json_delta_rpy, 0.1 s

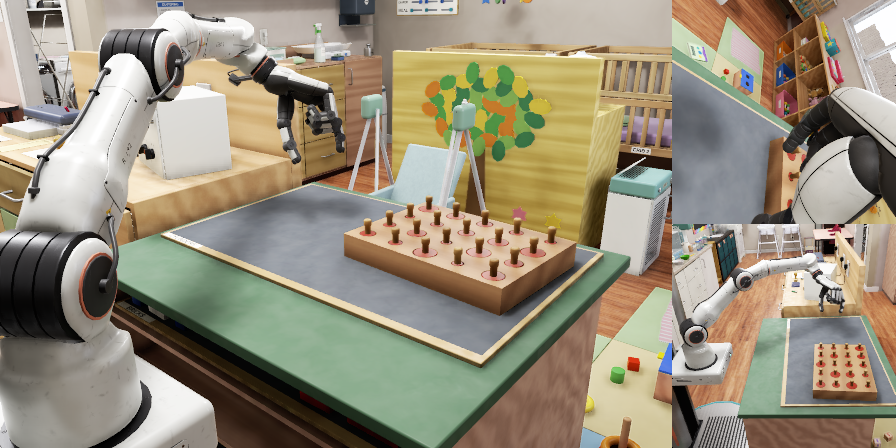R 772 248 190, -6 -35 -93, 92 -39 8, 57, tips 22 12 177, 21 120 178, 9 62 105, -14 57 94, -30 56 84. Base. Camera -171 -627 494, 70 62 -35, 65 -76 -3

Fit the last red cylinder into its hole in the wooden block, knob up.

{}
